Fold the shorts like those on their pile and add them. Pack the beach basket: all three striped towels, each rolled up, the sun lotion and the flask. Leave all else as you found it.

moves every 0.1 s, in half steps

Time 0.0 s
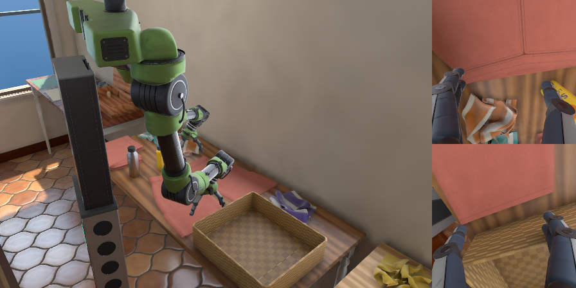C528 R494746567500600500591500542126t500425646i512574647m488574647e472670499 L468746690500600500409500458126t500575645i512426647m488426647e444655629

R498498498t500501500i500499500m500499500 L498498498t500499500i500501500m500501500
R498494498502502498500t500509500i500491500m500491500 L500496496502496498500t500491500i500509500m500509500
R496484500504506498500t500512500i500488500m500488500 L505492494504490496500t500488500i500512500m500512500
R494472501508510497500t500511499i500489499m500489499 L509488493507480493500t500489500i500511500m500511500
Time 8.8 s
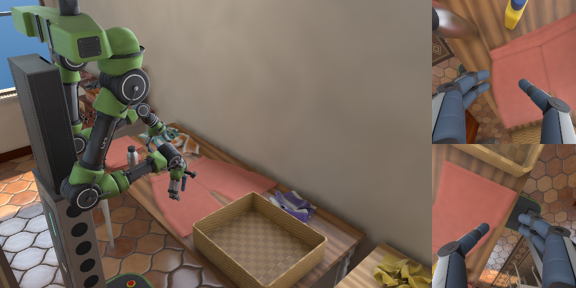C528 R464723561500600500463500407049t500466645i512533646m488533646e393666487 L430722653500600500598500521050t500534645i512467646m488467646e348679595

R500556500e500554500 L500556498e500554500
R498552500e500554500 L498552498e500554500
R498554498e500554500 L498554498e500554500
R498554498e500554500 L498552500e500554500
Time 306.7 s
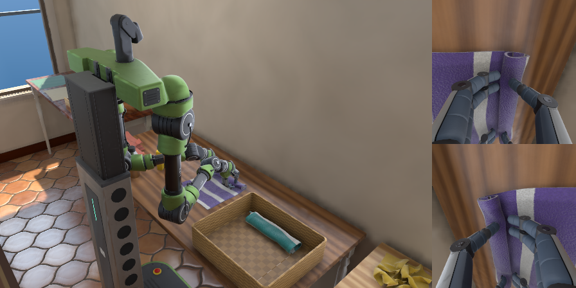C528 R527763638531592526430540441014t500484645i512515646m488515646e461723535 L502763668530592526570460559014t500516645i512485646m488485646e388723625

R494498497495502508500 L496500496493500507500
R492498495491500511500 L493498493491500511500
R491498493489500513500 L491498493489500513500
R491498491486500515500 L491498493488500515500
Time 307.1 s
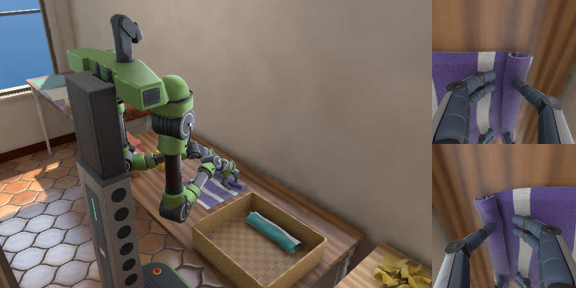C528 R526764637525594521428533439027t500477645i512522646m488522647e462723537 L501763667525595521572468561028t500523645i512479646m488478646e390723625

R491500491486500515500 L491498493486500515500
R491498493489500513500 L493498493489500513500
L495498493
L496498496
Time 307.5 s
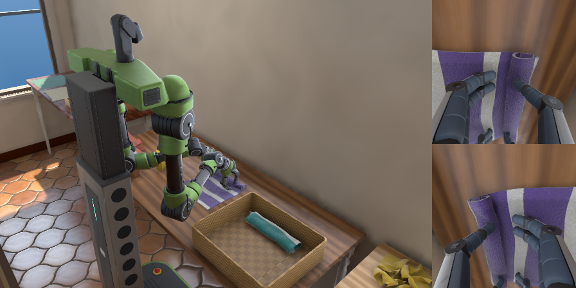C528 R525764636519597515426524438028t500477645i512522646m488522647e463723540 L499764666519597515574476563028t500523645i512478646m488478646e392723626

R498498498500500502500
hold
hold
hold
R498488500 L498488498500500502500
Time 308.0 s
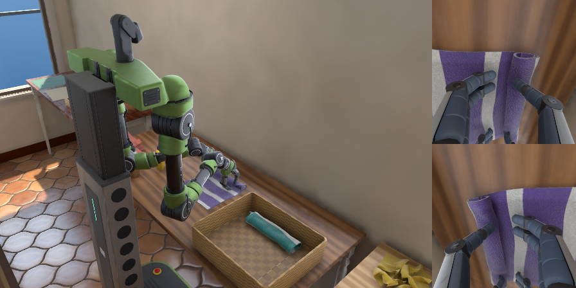C528 R525763636518597515426524438028t500477645i512522646m488522647e463723540 L499763666518597515574476563028t500523645i512478646m488478646e393723626

R500478500498500502500 L496478498498500504500
R504468502495500506500 L498466498495500508500
R509466507491500511500 L502466502491500511500
R520470518486500517500 L515470512486500517500
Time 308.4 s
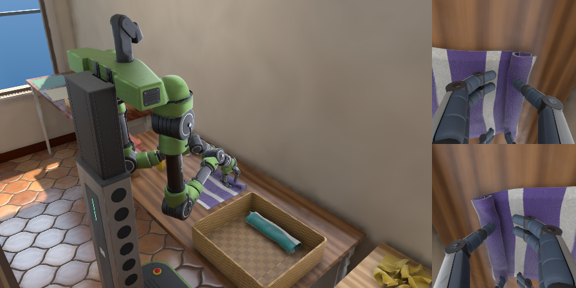C528 R525760636517598514425522437028t500477645i512522646m488522647e464723542 L499760666516598514575479563028t500523645i512478646m488478646e395723627

R531476527479500524500 L530476525482500522500
R542482537477500528500 L543484535477500528500
R546488539475500530500 L548488539475500530500
R544496537475500531500 L544496539473500531500
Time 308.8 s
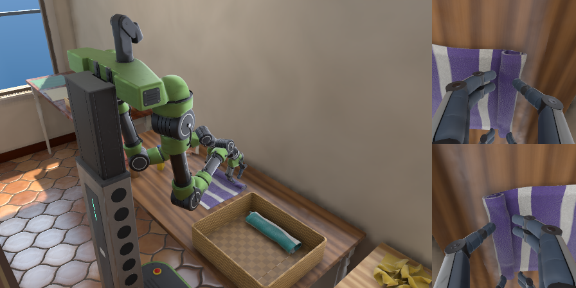C528 R531757641502600502423502436028t500477645i512522646m488522647e473721557 L505757670501600501576498564028t500523645i512478646m488478646e410721632

R537504532475500531500 L537502532473500531500
R528508523477500528500 L528508523477500528500
R518510516482500522500 L518510516482500522500
R511506507488500515500 L509508509488500515500
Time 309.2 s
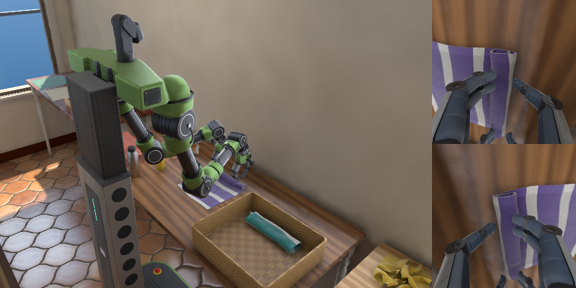C528 R536758646485598488425481437028t500477645i512522646m488522647e483716571 L510758675485598488575519563028t500523645i512478646m488478646e426716639

R504502502
R500500500498500502500 L500500500
hold
hold
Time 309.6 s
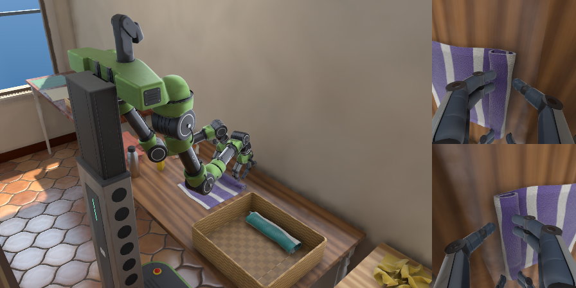C528 R537759646482597485425477438028t500477645i512522646m488522647e485715573 L510758675482597485574524563028t500523645i512478646m488478646e428715641

hold
R498506500 L500508500
R500514500498500502500 L500516500498500502500
R500522500 L500522502
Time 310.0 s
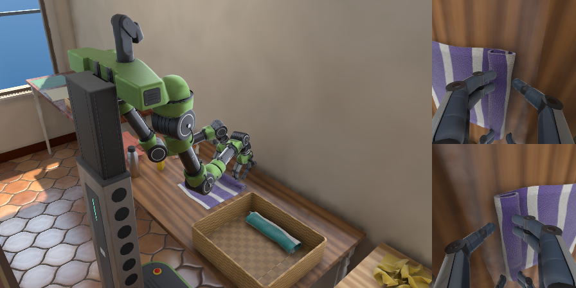C528 R537760646482597485425477438028t500477645i512522646m488522647e485715573 L510760675481597485574524563028t500523645i512478646m488478646e428715641

R500524500498500504500 L502524502498500502500
R500526500 L502524502498500502500
R500524500498500504500 L502524500498500502500
R500522500 L500520500
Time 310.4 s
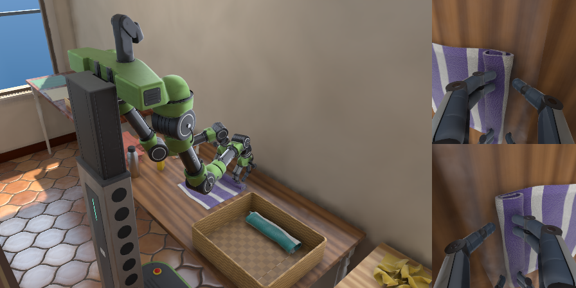C528 R537764646480597483426474438028t500477645i512522646m488522647e486715574 L511764676480597483574526562028t500523645i512478646m488478646e429714641

R500516500 L500516500500500502500
R500510500
hold
L498502498
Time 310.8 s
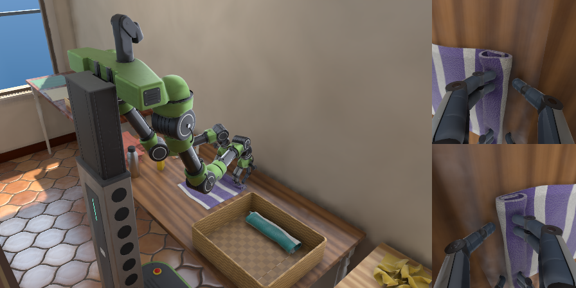C528 R537766647480596483426473438028t500477645i512522646m488523647e486714574 L511766676479596483574527562028t500523645i512478646m488477646e430714642

Rm500499500
hold
Rm500498500 Lm500501500
R498500498t500504500i500495500m500495500 Lt500496500i500504500m500505500
R496500498500500500500 L496500498498500500500
R494500495500500502500t500504500m500494500 L496500496498500502500t500496500i500504500
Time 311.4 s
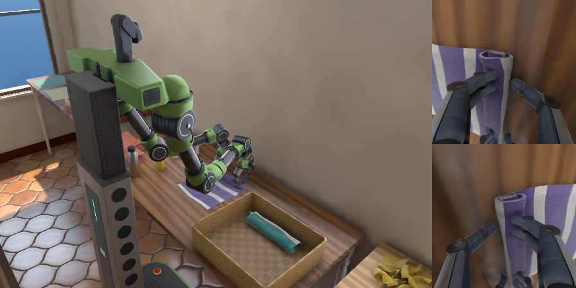C528 R537766646479596483426473438023t500480645i512520647m488521647e486714574 L511766676479596482574527562023t500520645i512480646m488480647e430714641

R494502495t500504500i500495500m500494500 L494500495t500496500i500505500m500505500
R494502495t500504500i500495500m500494500 L494500495t500496500m500505500
R494500495t500504500i500495500m500494499 L494500495t500496500i500505500m500505500
R494500495502500496500t500504500i500495500m500493499 L492500495502500496500t500496500i500505500m500506500
